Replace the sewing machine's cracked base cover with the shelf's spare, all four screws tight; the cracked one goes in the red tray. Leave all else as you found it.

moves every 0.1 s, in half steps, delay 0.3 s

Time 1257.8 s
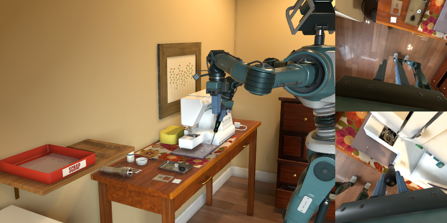C512 R566609713475595517475477594025e643540741 L546573589500600501547500588024e570531519

R500504500498508502500
R500504500489544509500
R502504500479582514500
R502504502474600518500
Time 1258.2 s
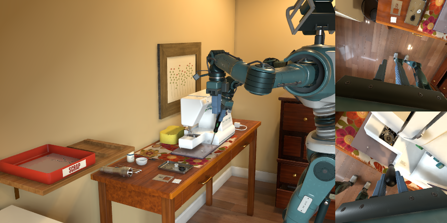C512 R566609713475595517475477594025e643540741 L546573589500600501547500588024e570531519

R502504502472604519500
R500504502472604519500
R500504502472604519500
R502504500472604519500
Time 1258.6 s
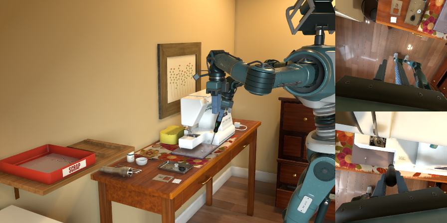C512 R567609713474595517534492594025e644544741 L546573589500600501547500588024e570531519

R502506500472604519500
R502506500472602519500e504518498
R502504500472602519500
R500506500472602519500
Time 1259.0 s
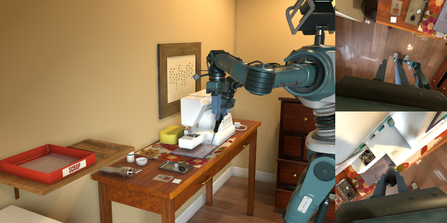C512 R567609714474595518590517541025e646550741 L546573589500600501547500588024e570531519

R500506498472602519500
R500506498472604519500
R500506498472602519500
R500506498472602519500
